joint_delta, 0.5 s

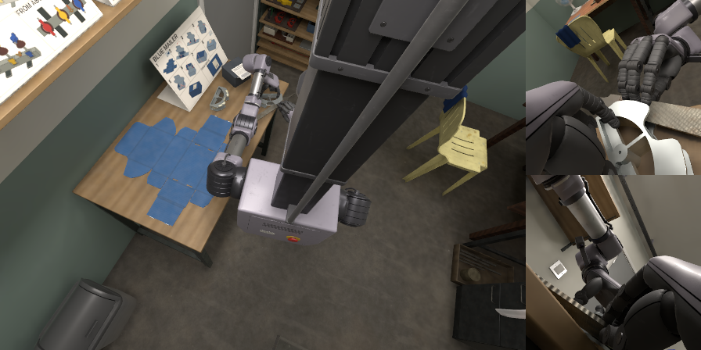R joints 31 -10 54 125 -60 -124, 640 87 838, 61 79 -7, -1 9 100, 0, tips 15 39 124, 21 53 125, 5 53 125, -11 54 121, -29 50 109. L joints 62 -2 50 35 -98 -65, 685 151 855, 1 -1 -100, -25 97 -1, 53, tips 16 3 125, 24 -87 127, 5 -44 73, -11 -40 65, -27 -38 58. Torso joints 305. Base. Camera -300 98 1940, 43 -1 -90, 20 -97 10

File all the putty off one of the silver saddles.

R543514427530478476500t507536480i498477487m500489494r500497499l500500500 L486503510512500497508t499502499i501490499m500500500r500500500l500500500 B500500500
